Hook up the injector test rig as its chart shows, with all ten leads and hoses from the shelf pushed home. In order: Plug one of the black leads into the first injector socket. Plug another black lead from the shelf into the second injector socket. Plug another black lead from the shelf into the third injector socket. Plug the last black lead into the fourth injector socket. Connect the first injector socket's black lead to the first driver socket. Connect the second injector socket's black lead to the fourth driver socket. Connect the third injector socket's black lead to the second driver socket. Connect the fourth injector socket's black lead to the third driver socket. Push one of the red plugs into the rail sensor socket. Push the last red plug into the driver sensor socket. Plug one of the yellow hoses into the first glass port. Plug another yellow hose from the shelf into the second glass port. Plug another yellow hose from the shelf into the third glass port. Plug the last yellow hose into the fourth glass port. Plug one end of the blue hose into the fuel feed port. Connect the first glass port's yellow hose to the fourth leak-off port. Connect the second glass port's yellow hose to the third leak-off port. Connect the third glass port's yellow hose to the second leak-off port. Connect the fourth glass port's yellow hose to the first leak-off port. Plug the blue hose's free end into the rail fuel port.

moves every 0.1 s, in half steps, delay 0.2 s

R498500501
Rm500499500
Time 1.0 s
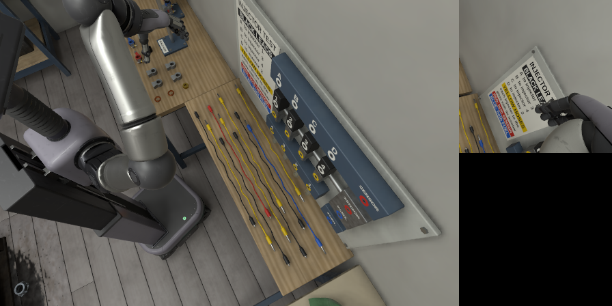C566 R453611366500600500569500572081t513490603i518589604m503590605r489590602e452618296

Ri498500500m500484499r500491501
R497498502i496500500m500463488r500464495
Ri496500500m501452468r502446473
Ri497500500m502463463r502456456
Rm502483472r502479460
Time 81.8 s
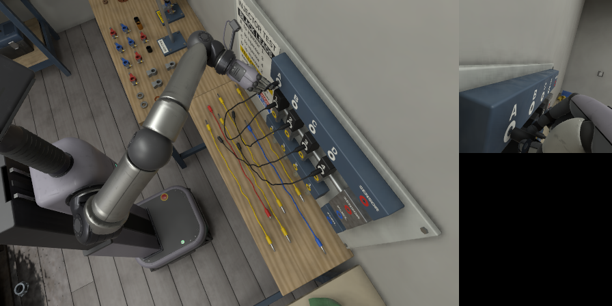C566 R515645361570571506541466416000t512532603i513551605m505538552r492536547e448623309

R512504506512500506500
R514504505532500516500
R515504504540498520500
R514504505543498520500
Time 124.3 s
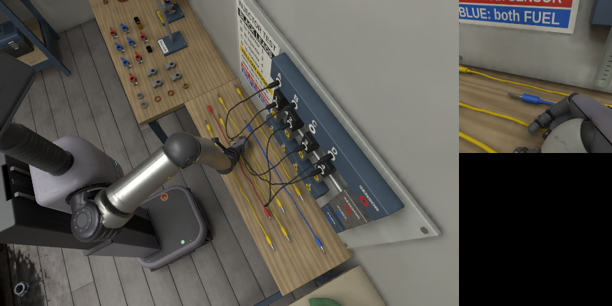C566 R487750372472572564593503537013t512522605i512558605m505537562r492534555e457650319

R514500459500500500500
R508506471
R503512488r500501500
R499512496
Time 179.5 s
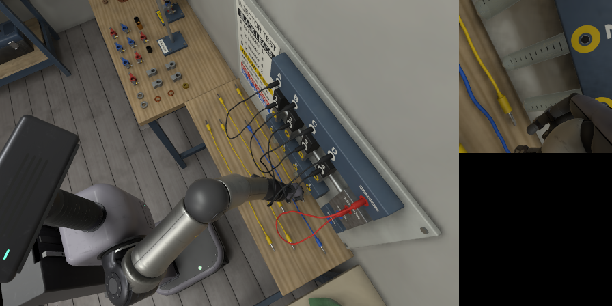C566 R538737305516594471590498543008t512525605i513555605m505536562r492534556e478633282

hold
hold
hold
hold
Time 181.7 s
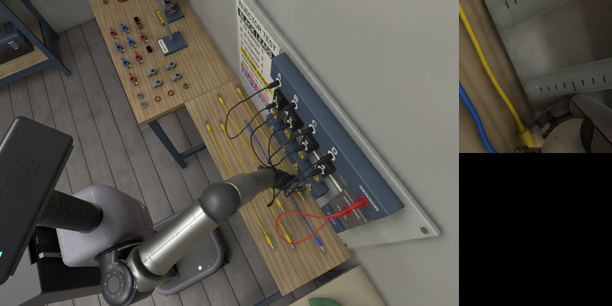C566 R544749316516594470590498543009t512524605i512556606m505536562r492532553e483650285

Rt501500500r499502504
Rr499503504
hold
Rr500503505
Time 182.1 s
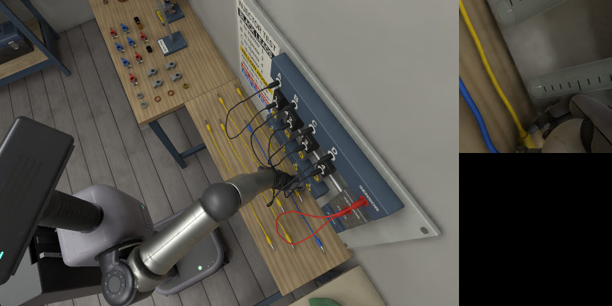C566 R544750316516594470590498543009t512524604i513555605m505536562r492531553e483651285

Rt501505500i500495500r500503504
Rr500502503
Ri500494500
Rt501506500i501493500
Rt501505500i501492499
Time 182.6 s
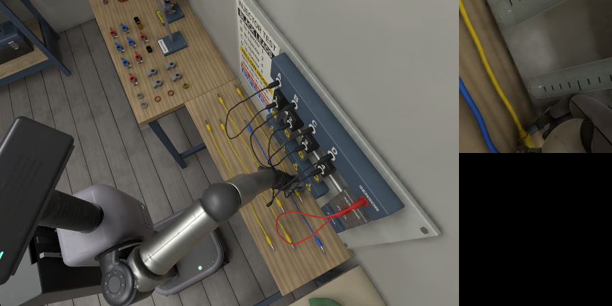C566 R544750316516594470590498543007t511525605i513554606m505536562r491532553e484651285

Rt501501500i501493499
Rt502506498i502490497m500500499r501502502
R509510496t502512495i503484494m500500497r501502500
R509508496t502516494i503481492r501501499
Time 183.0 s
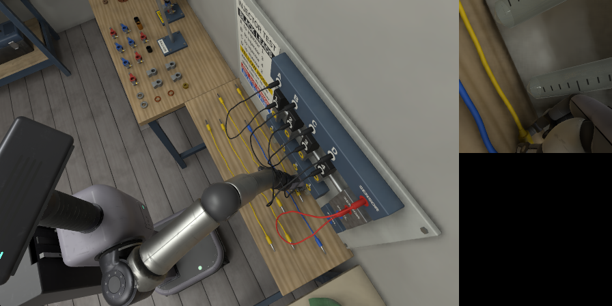C566 R544750316516594471590498543003t512528605i513552607m505536562r491532553e483651285

R505504494m500500497r501501499
R498500491t502515495i504481493m500500497r501501498
R486498485
R474498479i503482493m500500497r500501499
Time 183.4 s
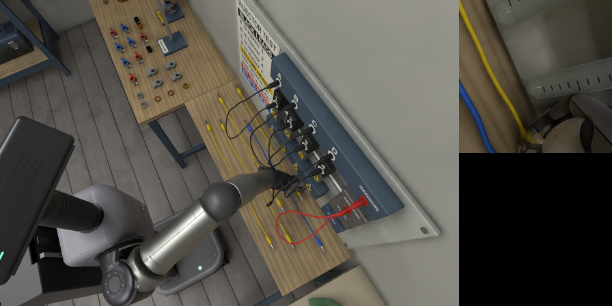C566 R544750316517594471590497544001t512530604i513550606m505537560r491532550e483651285

R468502481
R472504486t505516495i498482493m500500497r500501499
R484500492
Rt503514495i502483494m500500498r500501499
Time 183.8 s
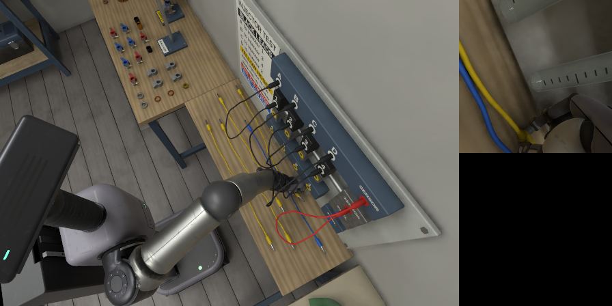C566 R542750314515594470590499543001t510530604i515550606m505537556r492533549e483648285

Rt503516494i502481492m500501498r500501499
Ri502480492
Rt503515495i501482493r500501499
Rt503516495i500482493
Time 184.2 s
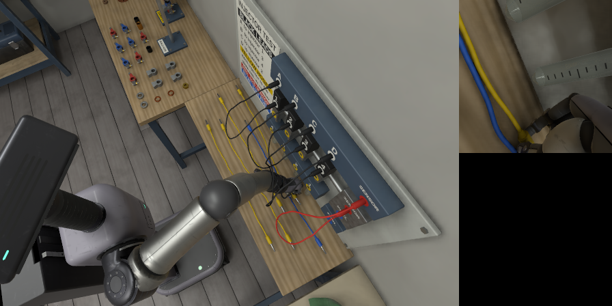C566 R540750313515594469590500543001t511529604i515550606m505537554r492535548e482647285

Rt504512496i503486495m500500502r500500501
Rt503503499i501496498m500498504r500499504
Rt503496500i500504499m500499508r500499506
Rt503494500i499505499m500500505
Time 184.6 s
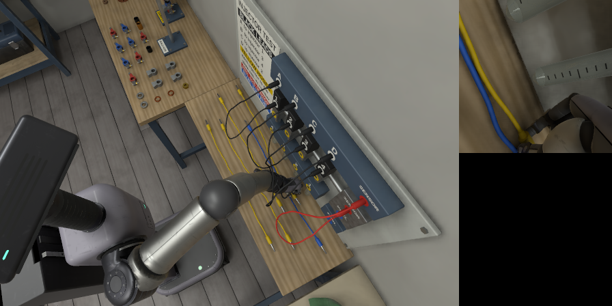C566 R540750313514594469590500543002t510529604i513550606m505538553r492535547e482647285

Rt503494500i499504499m500500503r500500505
Rt503494501m500500502
Rt503494501m500500502
Ri500500501m500500502
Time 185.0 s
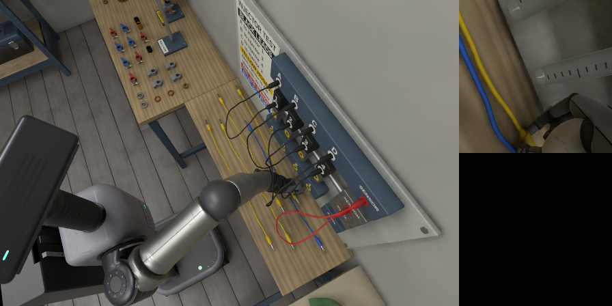C566 R540750313514594469590500543006t511527604i513554605m505537560r492534553e482647285

R496502501495500496500t503494501i500499500
R496502501488500494500i500499500m500500501r500499500e498510507
R492504503477500490500e496518511
R491504504469500486500e500528510
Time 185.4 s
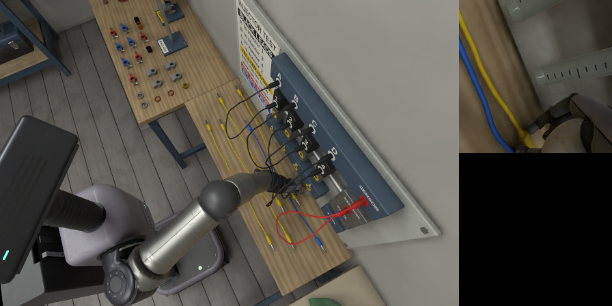C566 R540749313515594468591500542008t512525604i513555606m505536562r492534555e482647286

R491506504462500483500t503495502e496538518
R491506504461500482500e498544517
R490504503465500484500t503494502e493538518
R491506502473500488500e499534508
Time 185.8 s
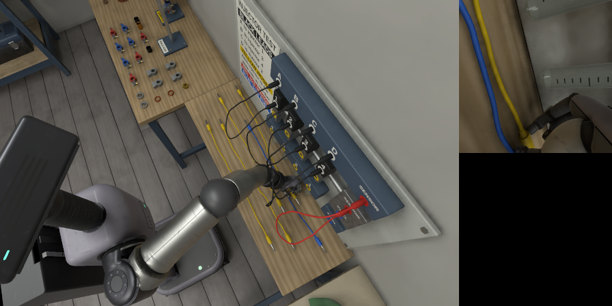C566 R539750313521586454590500543008t512525604i513555605m505536562r492533555e482651287

R493508500484500492500e501526504
R496512498e506522498
Re506516498
R496510495
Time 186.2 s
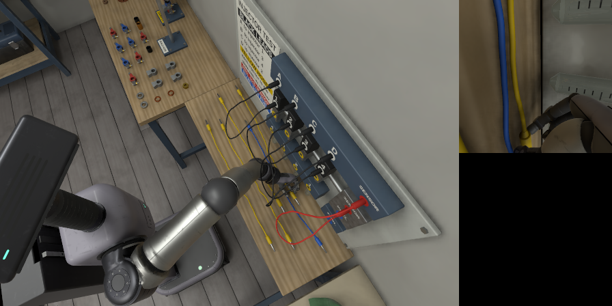C566 R538750314528575440591501542009t512524605i513555605m505536562r492533555e481656289

Rt505495501
hold
Rt506494501
R499508496
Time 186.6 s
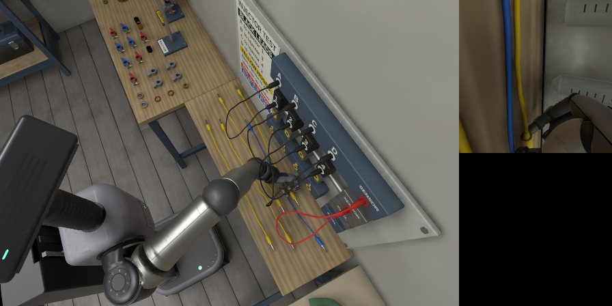C566 R538750314528574439591500543008t511524605i513555605m505536562r492533555e482658289

Rt507494501
Rt504502501i500495500
Rt502504500
Rt502505500i500495500
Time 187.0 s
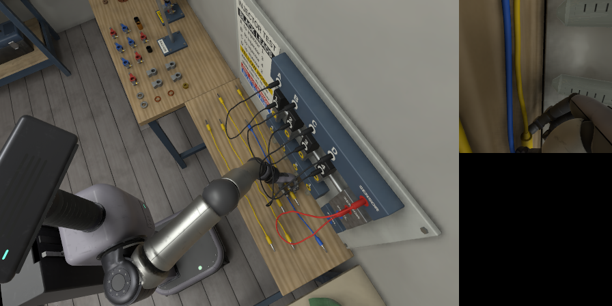C566 R538750314528574439591501542009t511524604i513555605m505536562r492533555e482658289

Rt503506500i501495500
Rt503506500i501494500
Rt503503499i501497499
Rt504511497i502490497m500500499
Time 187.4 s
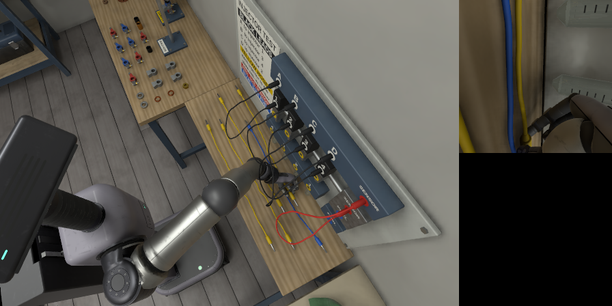C566 R538750314528574439591501542005t510526605i513551606m505536562r492533555e482658289

Rt504517495i503484494m500500497r500500498
R501506494t504521494i503481493
R497496492i503481493m500500497r500500497
R492484493500498500500m500500497e507482490
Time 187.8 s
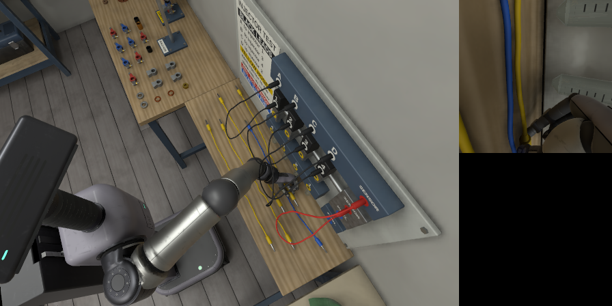C566 R538750314528574439591500542002t510528605i513549606m505537561r492533555e482658289

R482470496504494495500t505518493r500500498e505464486
R467460503509486488500t504516494i502483493m500500497r500500498e500452487
R453460508511478482500t504512497i501488496r500500498e491448494
R444464512515472476500t503510497i500489496m500500497r500500498e492456493
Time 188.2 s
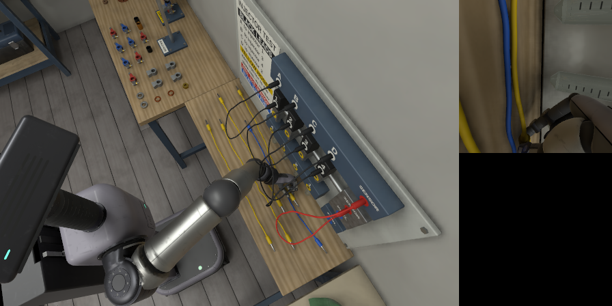C566 R537748313529574440590500543001t510529605i515549606m505537558r492533552e482655288

R444468515516470475500r500501498e497470492
R443472518519468475500m500501498e502478489
R449476519519466478500i502490497e498482494
R453478521520466480500
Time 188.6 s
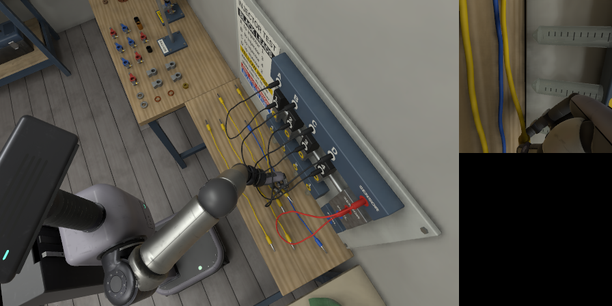C566 R529742315547574451582485556002t510528605i513549606m505537554r492534549e481647286

R460480520519464483500t502512497r499501499
R466482521520462487500
R474486522520462490500
R479486526521462494500
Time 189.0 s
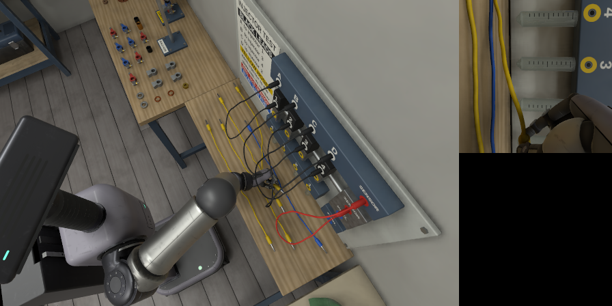C566 R522738319564571472566468568003t511528605i514549606m505538554r492535548e480644286

R485488529521460494500
R487486532520460497500
R488486534519460498500
R489484538519460498500
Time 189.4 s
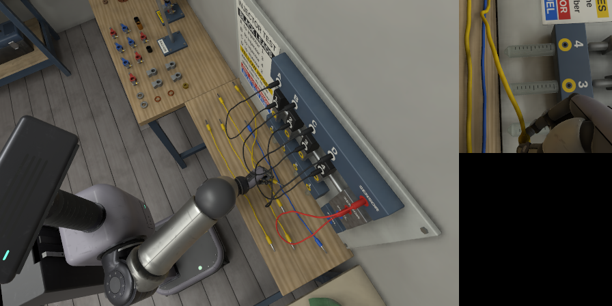C566 R518735324571570496547456577003t510528605i514549606m505538554r491535548e481643285

R491482542519458498500
R492482546518458501500
R491478547518458501500
R488476547518458501500
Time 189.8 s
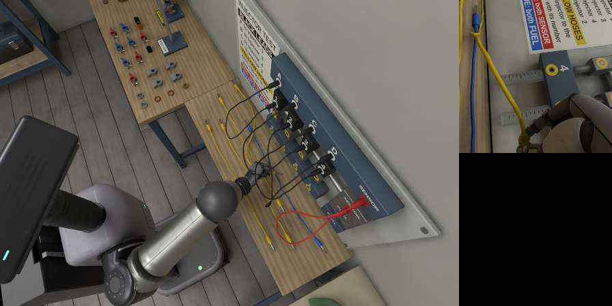C566 R516733332570568522527447580003t510528605i514549606m505538554r491535548e482643284

R481472545517458499500
R477470540517458499500
R469466536517458499500
R467464533517458499500
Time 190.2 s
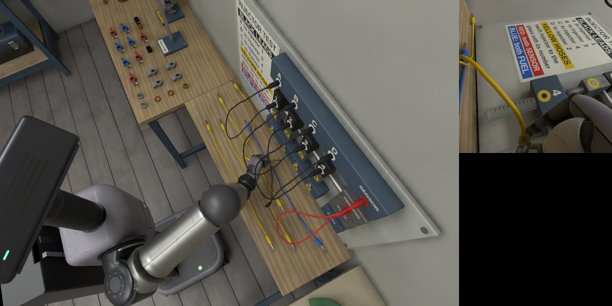C566 R514729341561565546507438578003t510528605i514549606m505538554r491535548e483643282

R462462529517458499500
R463462528517460499500
R466462528516460501500
R477466530516464501500
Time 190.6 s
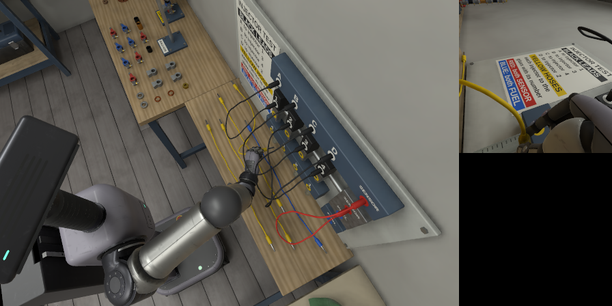C566 R509723347547559566488430571003t510528605i514549606m505538554r491535548e484642281

R493474528512472499500
R505484524507482500500
Rt501511497i501489496m500500501
hold
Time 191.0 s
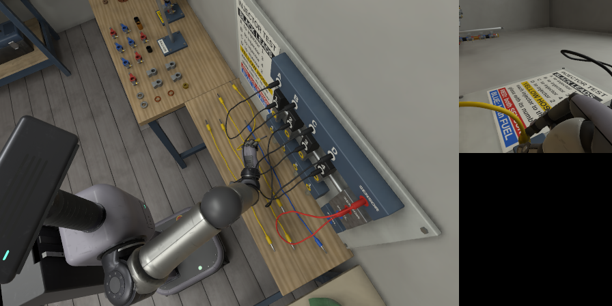C566 R504717352531552579474424560002t510528605i514549606m505538554r491535548e484642280

hold
R498498501
hold
R500498503500498500500
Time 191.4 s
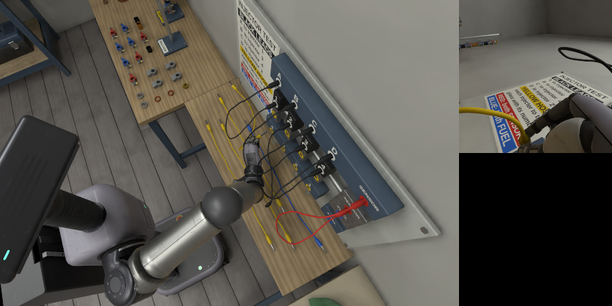C566 R505716354528551581472424558002t509528605i514549606m505538554r491535548e484643281

R502496503500494500500
R505496504498490501500
R509492508500484503500
R510492510498480504500
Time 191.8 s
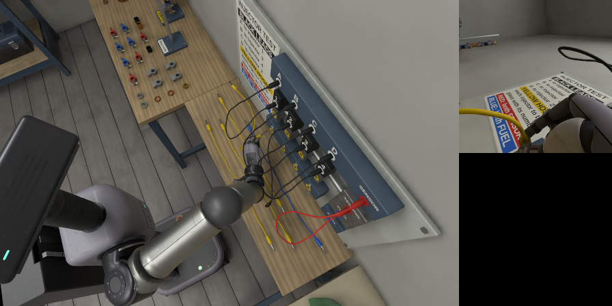C566 R505716355527551581471424558002t509528605i514549606m505538554r491535548e484643281

R509492508498482504500
R506496505498488501500
R501498502498494501500
hold
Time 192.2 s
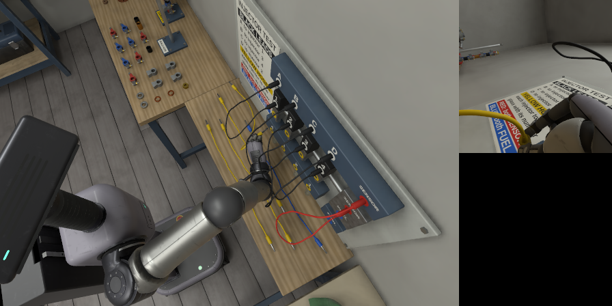C566 R507715356518552583467423555002t508528605i514549606m505538554r491535548e485645281

Rt504511497i501490497
hold
R498498501
hold
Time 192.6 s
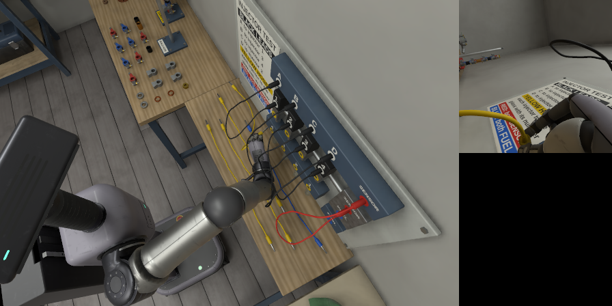C566 R507715356515553583466424555002t509528605i514549606m505538554r491535548e485645281

hold
hold
R505502494
R510504487
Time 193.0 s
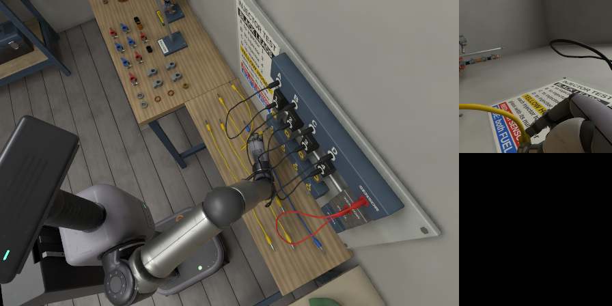C566 R507715356515553583466424555003t509528605i513549606m505538554r491535548e485645281

R516504488
R517504492
R513502498
hold
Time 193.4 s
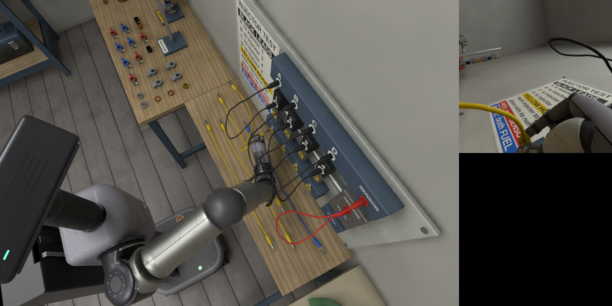C566 R509715355515553583466424555003t509528605i513549606m505538554r491535548e485646280

R501498502
R498498501
hold
hold
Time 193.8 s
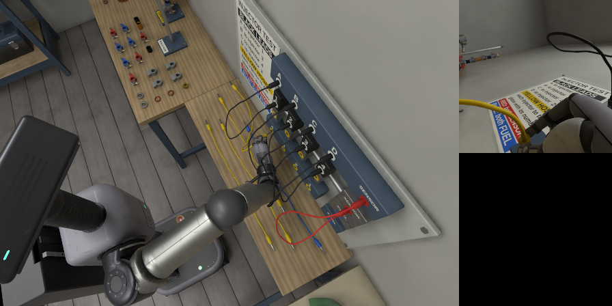C566 R511716355515553583466424555003t510528605i513549606m505538554r491535548e486647280

hold
hold
R497498502
Rt502511497
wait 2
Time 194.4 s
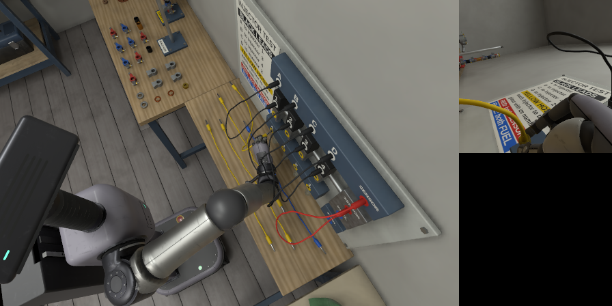C566 R511716355515553583466424555003t510528605i513549606m505538554r491535548e486647280

R501502504510502507500t502513496i502487496
R506506508519504515500t502517494i503483493m500500499
R507508510526506521500
R508504507527506522500r500501499
